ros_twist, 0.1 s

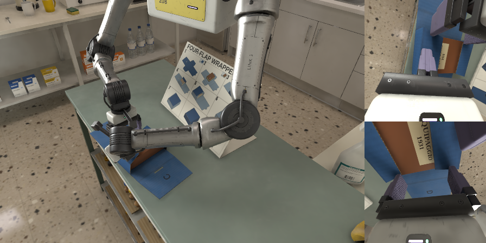R 340 -56 61, 5 9 -99, 99 -16 4, 94. L 414 3 66, -28 -54 -80, -96 15 23, 0. Base. Camera 774 564 719, -60 -48 -64, -62 78 -1

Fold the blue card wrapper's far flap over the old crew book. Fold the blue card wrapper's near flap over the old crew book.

right_twist: {linear: {x: 0.018, y: -0.001, z: -0.027}, angular: {x: 0.00, y: 0.00, z: 0.00}}
right_gripper: {position: 0.094}
left_twist: {linear: {x: 0.000, y: 0.000, z: 0.000}, angular: {x: 0.00, y: 0.00, z: 0.00}}
left_gripper: {position: 0.000}
cmd_vel: {linear: {x: 0.000, y: 0.000}, angular: {z: 0.00}}
